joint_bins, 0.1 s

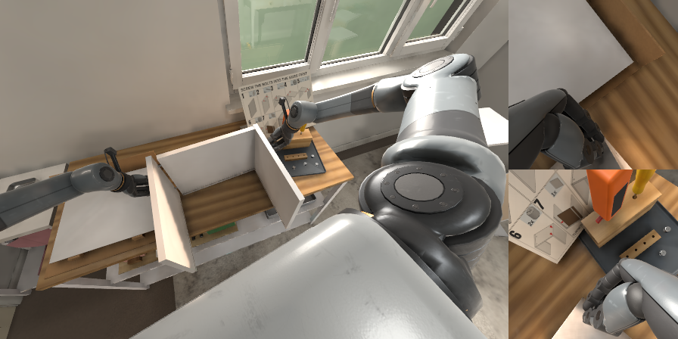R joints 64 81 -105 80 -50 32 -100, 563 -347 926, 23 77 -59, 13 -63 -77, 0, tips 17 40 124, 24 53 125, 6 53 125, -13 52 121. L joints 71 53 -105 71 -64 33 -83, 614 128 904, 6 -80 -59, -28 -58 76, 0, tips 17 -39 122, 24 -50 124, 6 -49 124, -13 -52 121. Torso joints 768. Base. Head -29 55. Camera 113 -34 1516, 50 -27 -82, -48 -88 0

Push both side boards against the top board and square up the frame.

125 125 129 126 129 125 127 1 129 134 125 128 124 126 128 126 127 128 128 128 128 128 128 128 128 128 128 0 128 131 129 128 126 129 128 127 129 128 128 128 128 128 128 128 128 128
